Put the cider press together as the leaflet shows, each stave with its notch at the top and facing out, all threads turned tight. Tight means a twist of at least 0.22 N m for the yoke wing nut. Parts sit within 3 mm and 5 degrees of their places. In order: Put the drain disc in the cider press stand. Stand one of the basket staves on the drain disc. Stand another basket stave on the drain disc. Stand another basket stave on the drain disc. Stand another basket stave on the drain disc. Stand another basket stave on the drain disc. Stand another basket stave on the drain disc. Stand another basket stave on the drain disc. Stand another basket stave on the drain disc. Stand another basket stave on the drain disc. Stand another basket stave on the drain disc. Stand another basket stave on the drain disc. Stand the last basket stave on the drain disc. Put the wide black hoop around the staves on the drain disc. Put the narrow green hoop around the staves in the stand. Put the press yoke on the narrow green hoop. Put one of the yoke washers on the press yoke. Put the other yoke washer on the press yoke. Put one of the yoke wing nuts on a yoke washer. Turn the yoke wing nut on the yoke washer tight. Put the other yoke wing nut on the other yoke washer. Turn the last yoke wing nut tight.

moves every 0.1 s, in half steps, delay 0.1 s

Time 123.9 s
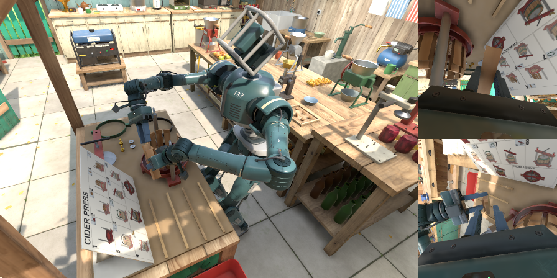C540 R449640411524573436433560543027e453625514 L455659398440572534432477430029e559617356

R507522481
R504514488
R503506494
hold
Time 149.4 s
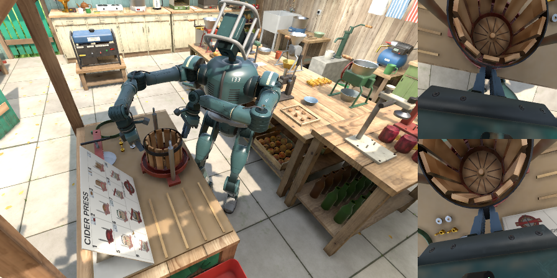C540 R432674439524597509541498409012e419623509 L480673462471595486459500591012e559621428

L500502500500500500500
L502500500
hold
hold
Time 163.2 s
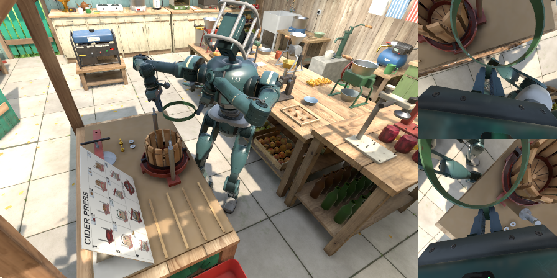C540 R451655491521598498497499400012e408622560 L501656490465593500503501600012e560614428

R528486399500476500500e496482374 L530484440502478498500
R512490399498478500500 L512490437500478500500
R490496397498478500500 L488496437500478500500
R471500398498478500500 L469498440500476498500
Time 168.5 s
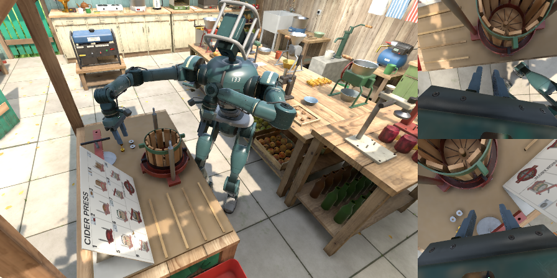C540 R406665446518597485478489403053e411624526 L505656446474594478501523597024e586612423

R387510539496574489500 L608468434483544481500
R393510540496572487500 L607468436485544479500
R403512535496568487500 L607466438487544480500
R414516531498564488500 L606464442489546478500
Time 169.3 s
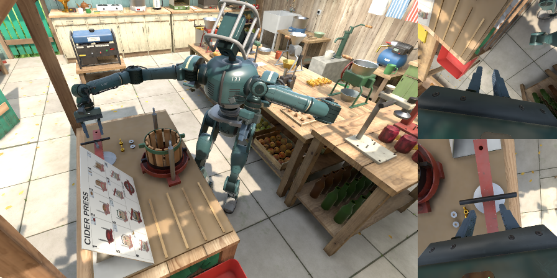C540 R372671458514594467410498456052e409627535 L549641422484596475565529570024e630612435

R498504500 L565470470496532485500
L548476479498526488500
L528486488500518490500
L511494496
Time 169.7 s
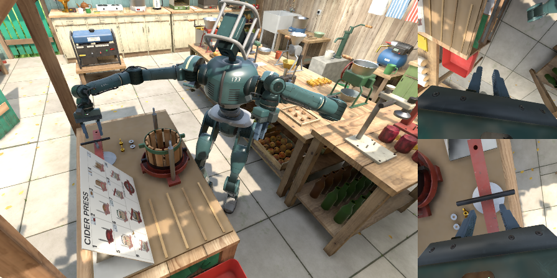C540 R372672458514593467409499458052e409627535 L560636417488597477581523554024e636612439

L502498498498502498500
hold
hold
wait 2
R500506498
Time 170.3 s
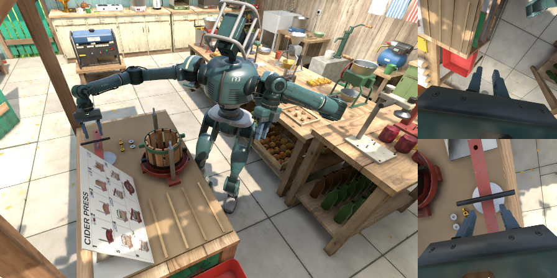C540 R372672458514593467409499458052e409627535 L561636417488596476581523554024e636612439

R503516494
R506530491
R508538487
R506544487
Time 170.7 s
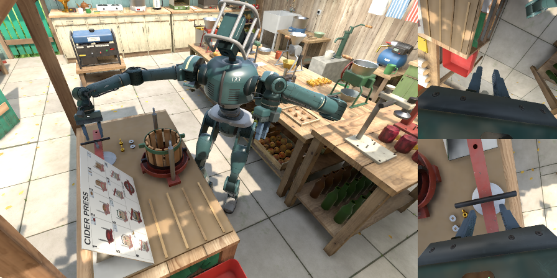C540 R372676456514593467409499458052e409630534 L561636417488596476581523554024e636612439

R506544487
R506544487
R506540487
R504530490
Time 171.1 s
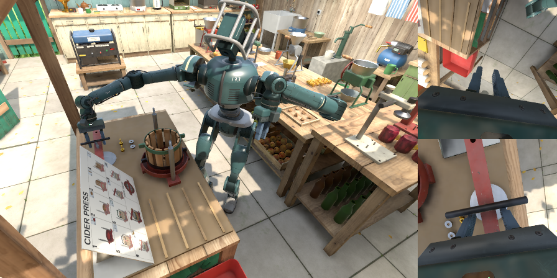C540 R374686453514593467409499458052e410633531 L560636417488596476581523554024e636612439

R503520492
R501510496
R500504498
hold
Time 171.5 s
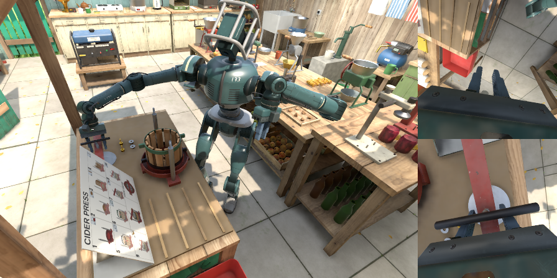C540 R374690451514593467409499458052e411634530 L560636417488596476581523554024e636612439

R500500500502502500473
hold
R500498500500500500500
hold
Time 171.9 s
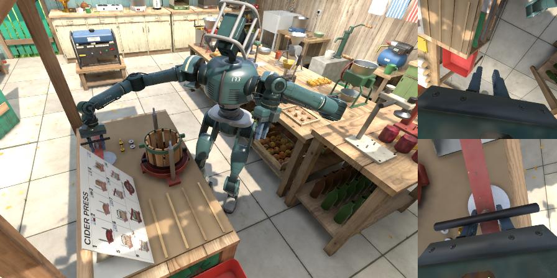C540 R374690451514594467409499459036e411634530 L560636417488596476581523554024e636612439

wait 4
R500492500
R500480502
R499456504498500502500
R497426506495502505500
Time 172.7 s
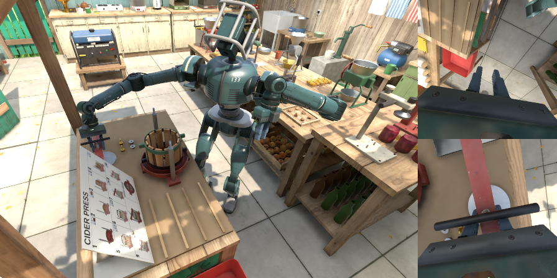C540 R374689452514594468409500459036e410633531 L560636417489596476581523554024e636612439

R499398516491504507500e487460546
R506390527489504508500e486460565
R521390532489504508500e490468573
R538396528491504509500e494474566
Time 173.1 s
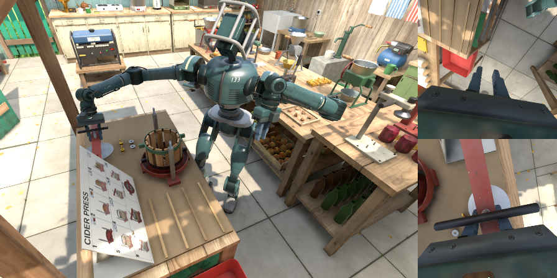C540 R375667457506592462408491462036e408626543 L560636417489596476581523554024e636612439

R557404521491502507500e498476554
R572412515493502505500e501480547
R586420507e502482529
R593430500496500501500e501484516
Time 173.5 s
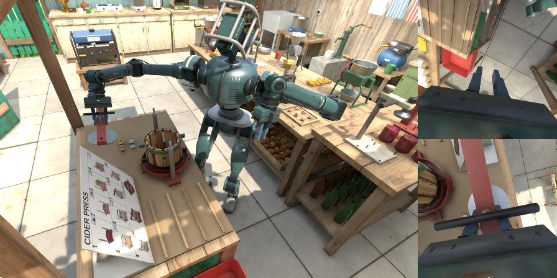C540 R387652461502591459408486464036e408621552 L560636417489596476581523554024e636612439

R600440493e501486506
R603446492
R607452487498498498500
R610460485500498498500
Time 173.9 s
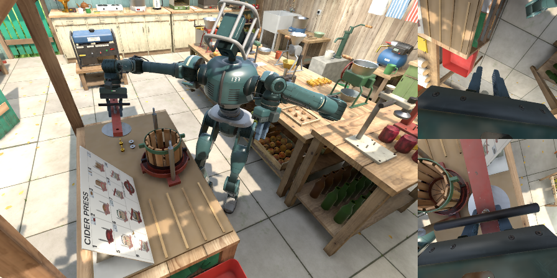C540 R408641460501591459408485465036e408619551 L560636417489596476581523554024e636612439

R610466481501496496500
R608472481503496494500
R606478480503496494500
R602484480503496494500e508480447
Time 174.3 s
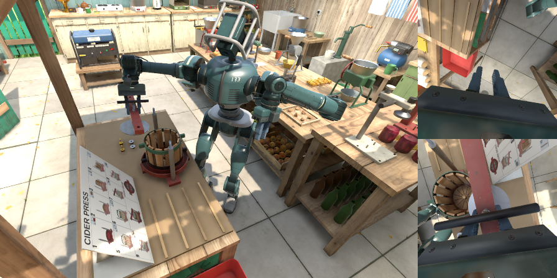C540 R431636456505592462408489463036e408616541 L560636417489596476581523554024e636612439

R592492482503496492500e510482451
R579500484505496493500e509490453
R565508488505496493500e508498461
R550514490505496493500e507502471
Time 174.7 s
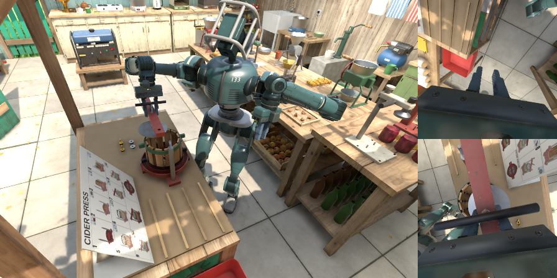C540 R451637452511594466409496459036e411614530 L560636417488596476581523554024e636612439

R529512494e505502483
R514504498500500498500e501502494
R506498501
hold
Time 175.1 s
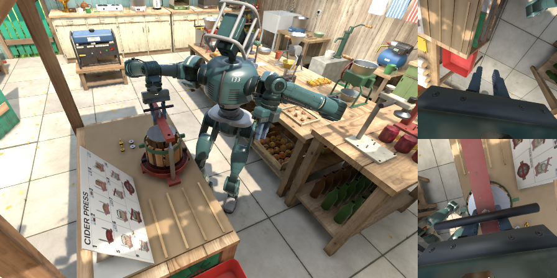C540 R456640451513594468409499459036e411614528 L560636417488596476581523554024e636612439

hold
hold
hold
R500490502498500498500
hold
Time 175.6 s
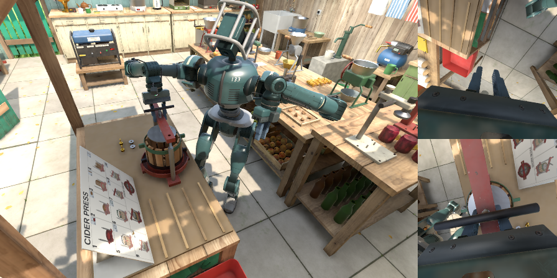C540 R456640451514594468409499459036e411615528 L560636417488596476581523554024e636612439

R500492502
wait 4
R502490502
hold
hold
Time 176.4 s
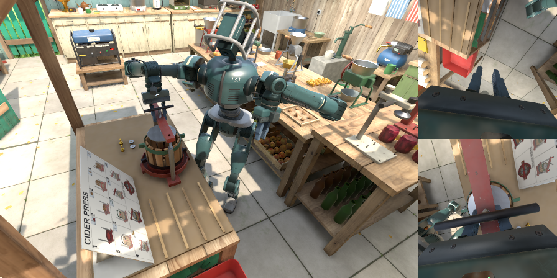C540 R456640451514594468409499459036e411615528 L560636417488596476581523554024e636612439

R502492502
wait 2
R502494502
R500498502
R500502502
R500502502
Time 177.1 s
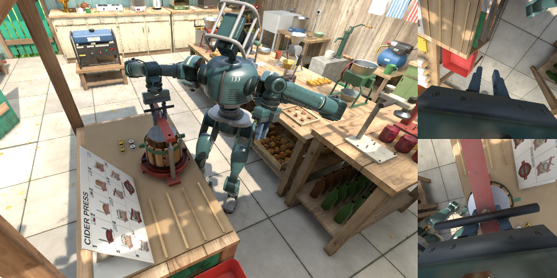C540 R456641451514594468409499459036e411615528 L560636417488596476581523554024e636612439

R502502500
R502504500
R500506502
R500506502
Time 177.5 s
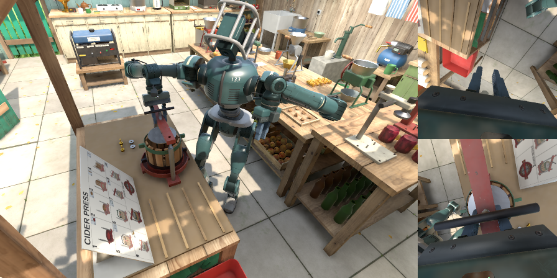C540 R456643451514594468409499459036e411616529 L560636417488596476581523554024e636612439

hold
R502496502
hold
hold
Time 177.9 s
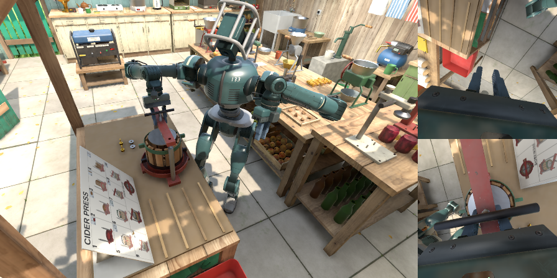C540 R456645451514594468409499459036e411617529 L560636417488596476581523554024e636612439

hold
R500496502
R502504502
R502516502
R500522500
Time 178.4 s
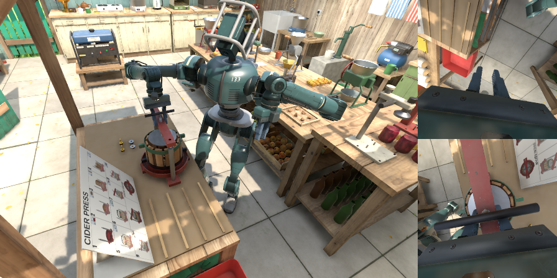C540 R456648451514594468409499459036e410618529 L560636417488596476581523554024e636612439

R500520502
R502518500500500502514
R502510502
hold
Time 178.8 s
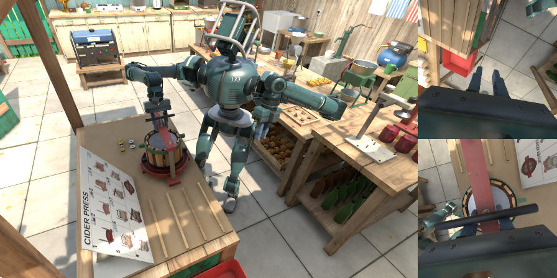C540 R456651451513594467409498459049e410620529 L561636417488596476581523554024e636612439

R498506502
hold
hold
R500498502
R499490504
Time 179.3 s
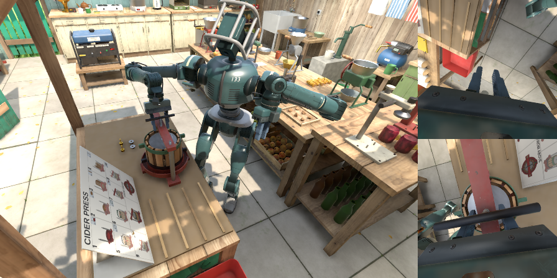C540 R456652451513594468409498459050e410620530 L561636417488596476581523554024e636612439

R497476508
R494456515
R489440520500500498485e500472514
R482438522503508496500
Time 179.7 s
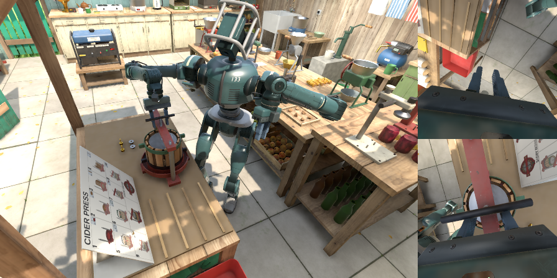C540 R454643454513594468409499459045e410616532 L560636417488596476581523554024e636612439

R470448522505520495500
R444482520511542492500
R422518518516562488500
R408554520520574487500
